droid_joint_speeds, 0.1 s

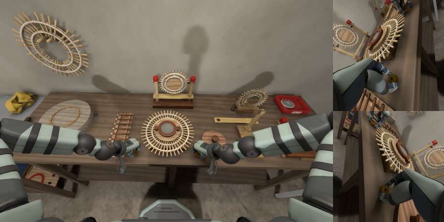R joints 115 43 21 133 2 31 -74, 377 -151 16, 0 0 -100, 77 64 0, 10, tips 13 23 104, 13 55 105, 5 37 61, -8 34 54. L joints 112 48 29 131 8 29 -76, 389 151 15, -1 0 -100, -76 65 0, 11, tips 13 -21 105, 13 -53 105, 5 -37 60, -9 -34 53. Torso joints 770. Base. Head 0 50. Camera 131 0 648, 64 0 -77, 0 -100 0

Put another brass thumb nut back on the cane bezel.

[0.35, 0.06, 0.01, 0.17, 0.26, -0.09, 0.22, 1.00, 0.000, 0.000, 0.000, 0.000, 0.000, 0.000, 0.001, 0.001, -0.016, 0.000, 0.000, 0.000, 0.34, 0.03, -0.01, 0.17, 0.24, -0.08, 0.24, 1.00, 0.000, 0.038, 0.010, -0.007, -0.039, 0.013, 0.000, 0.000, 0.000, 0.000, 0.000, -0.011, 0.002, 0.000, 0.000, 0.00, 0.00, 0.00]
